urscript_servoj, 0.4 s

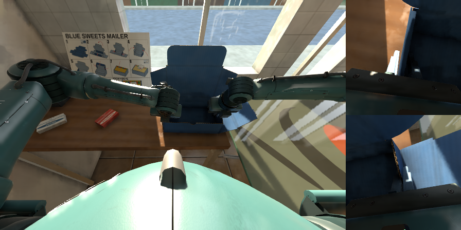R joints 102 50 -115 121 65 -66 77, 462 -194 25, 40 0 -92, 1 -100 0, 2. L joints 90 18 -102 112 55 -88 93, 454 36 22, 50 11 -86, -3 -99 -14, 20. Torso joints 272. Base. Head 0 49. Camera 106 0 418, 66 0 -75, 0 -100 0
servoj([1.7836, 0.8751, -2.0050, 2.1099, 1.1331, -1.1478, 1.3518]) # right
rq_move(250) # right
servoj([1.5630, 0.3213, -1.7858, 1.9495, 0.9667, -1.5389, 1.6252]) # left
rq_move(208) # left
set_torso([0.272])
set_base([0.000, 0.000, 0.0000])
set_head([-0.0008, 0.8508])

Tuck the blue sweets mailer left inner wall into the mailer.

servoj([1.8155, 0.8900, -1.9850, 2.1380, 1.1857, -1.1835, 1.3400]) # right
rq_move(185) # right
servoj([1.5320, 0.3919, -1.7565, 2.0073, 0.9009, -1.4496, 1.6815]) # left
rq_move(255) # left
set_base([0.000, 0.000, -0.0001])
